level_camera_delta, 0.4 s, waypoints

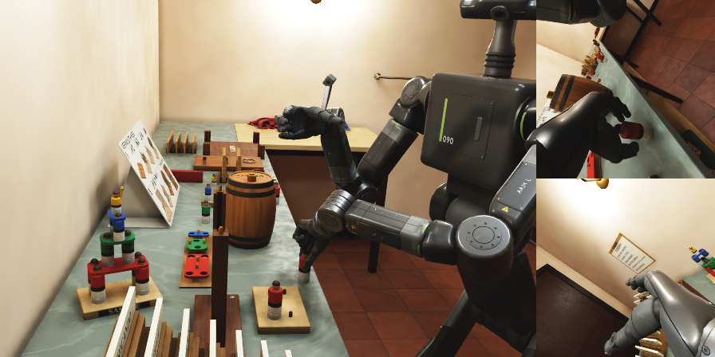R 101 169 1039, 20 -9 -98, -98 -7 -20, 96, tips 15 -12 123, 21 106 124, 4 106 125, -13 107 122, -28 104 102. L 124 542 1140, -34 94 9, -4 9 -100, 44, tips 15 -18 125, 24 -76 125, 7 -76 125, -10 -40 66, -21 -39 59. Base. Camera 602, 1 28 96, 100 -5 0

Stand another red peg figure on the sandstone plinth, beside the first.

R500500500 L500500500500500500488t500494500i500505500m500505500l499500500 B500500500
